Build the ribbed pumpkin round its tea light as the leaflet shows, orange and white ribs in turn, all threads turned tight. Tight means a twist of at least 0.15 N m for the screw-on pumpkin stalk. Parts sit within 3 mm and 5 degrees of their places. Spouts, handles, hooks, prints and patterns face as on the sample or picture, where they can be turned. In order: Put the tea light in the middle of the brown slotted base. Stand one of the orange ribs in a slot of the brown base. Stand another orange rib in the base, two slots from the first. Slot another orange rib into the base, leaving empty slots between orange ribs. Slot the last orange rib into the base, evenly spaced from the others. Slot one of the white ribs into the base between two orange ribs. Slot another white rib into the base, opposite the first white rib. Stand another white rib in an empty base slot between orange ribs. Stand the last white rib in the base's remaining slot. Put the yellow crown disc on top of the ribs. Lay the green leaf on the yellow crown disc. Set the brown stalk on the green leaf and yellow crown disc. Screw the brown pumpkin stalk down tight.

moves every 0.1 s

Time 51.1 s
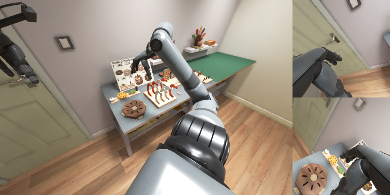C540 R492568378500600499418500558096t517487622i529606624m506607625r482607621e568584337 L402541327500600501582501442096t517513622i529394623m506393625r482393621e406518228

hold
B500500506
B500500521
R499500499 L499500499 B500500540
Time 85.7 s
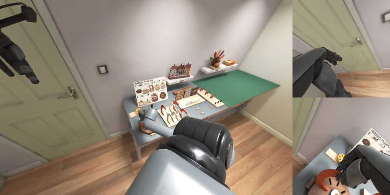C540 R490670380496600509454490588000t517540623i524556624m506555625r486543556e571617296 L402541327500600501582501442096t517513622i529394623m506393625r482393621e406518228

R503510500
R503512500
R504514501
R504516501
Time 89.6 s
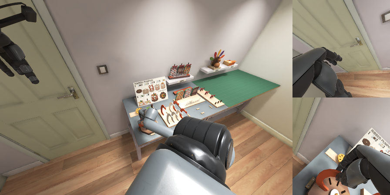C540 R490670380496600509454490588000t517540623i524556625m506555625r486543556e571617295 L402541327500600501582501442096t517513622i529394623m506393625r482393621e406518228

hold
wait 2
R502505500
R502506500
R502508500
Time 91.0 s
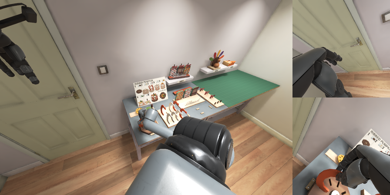C540 R489671381495599511454488588000t517540623i524556625m506555625r486543556e570618296 L402541327500600501582501442096t517513622i529394623m506393625r482393621e406518229

R505518500
R505516501
R505513501
R505511501
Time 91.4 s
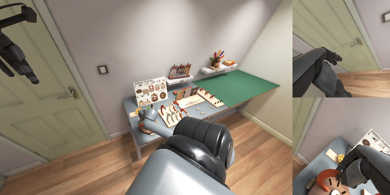C540 R490670381496599510454489588000t517540623i524556625m506555625r486543556e570617296 L402541327500600501582501442096t517513622i529394623m506393625r482393621e406518229

R505508501
R504506501
R504504501
R504503501
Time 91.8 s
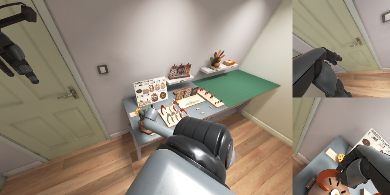C540 R490670380496600509454490588000t517540623i524556625m506555625r486543556e571617295 L402541327500600501582501442096t517513622i529394623m506393625r482393621e406518228

R503503500
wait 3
R502504500
R502506500
R502508500
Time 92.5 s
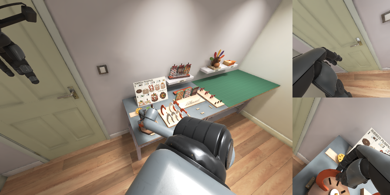C540 R490670380496599509454490588000t517540623i524556625m506555625r486543556e571617295 L402541327500600501582501442096t517513622i529394623m506393625r482393621e406518228

R502510500
R502512500
R503514500
R504516500
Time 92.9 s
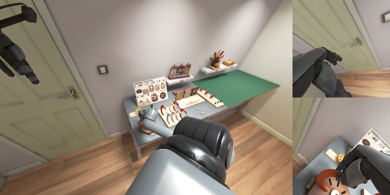C540 R490670381496599510454489588000t517540623i524556625m506555625r486543556e570617296 L402541327500600501582501442096t517513622i529394623m506393625r482393621e406518229

R504518501
R504519501
R505521500
hold
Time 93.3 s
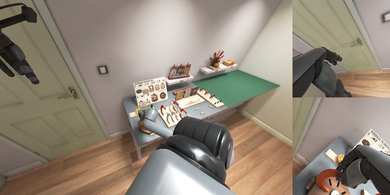C540 R489671381495599511454488588000t517540623i524556625m506555625r486543556e570618296 L402541327500600501582501442096t517513622i529394623m506393625r482393621e406518229

R505519500e501499500
R505516500
R505514501
R505511501
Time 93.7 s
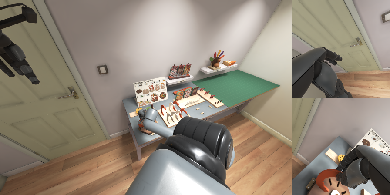C540 R490670381496599510454489588000t517540623i524556625m506555625r486543556e571617296 L402541327500600501582501442096t517513622i529394623m506393625r482393621e406518229

R505509500
R504507500
R504504501
R504503501
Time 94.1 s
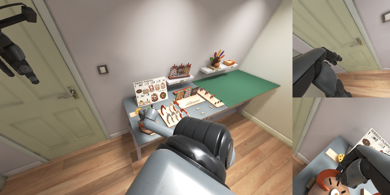C540 R490670380496600509454490588000t517540623i524556625m506555625r486543556e571616296 L402541327500600501582501442096t517513622i529394623m506393625r482393621e406518228

R503503501
hold
R502503500
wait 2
R502505500
R502507500
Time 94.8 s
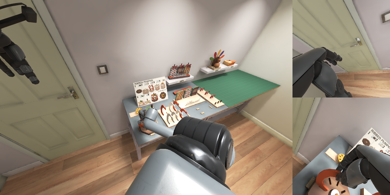C540 R490670380496600509454490588000t517540623i524556625m506555625r486543556e571616295 L402541327500600501582501442096t517513622i529394623m506393625r482393621e406518228

R503509500
R503511500
R503513500
R503515500
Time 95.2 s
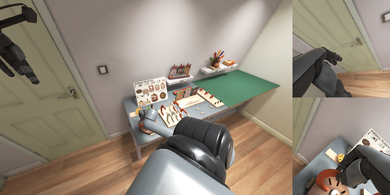C540 R490670380496599510454489588000t517540623i524556625m506555625r486543556e571617296 L402541327500600501582501442096t517513622i529394623m506393625r482393621e406518229

R504517500
R505519500
R505521500
hold
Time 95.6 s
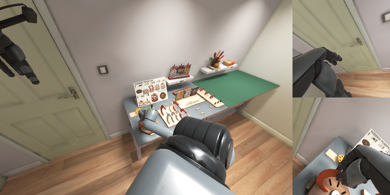C540 R490671381495599511454488588000t517540623i524556625m506555625r486543556e570617296 L402541327500600501582501442096t517513622i529394623m506393625r482393621e406518229

R505519500
R505517500
R505515501
R505512501
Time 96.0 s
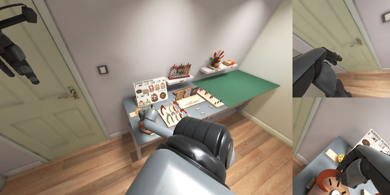C540 R490671381495599510454489588000t517540623i524556625m506555625r486543556e571617296 L402541327500600501582501442096t517513622i529394623m506393625r482393621e406518229

R505510500
R505507500
R504505501
R503503501
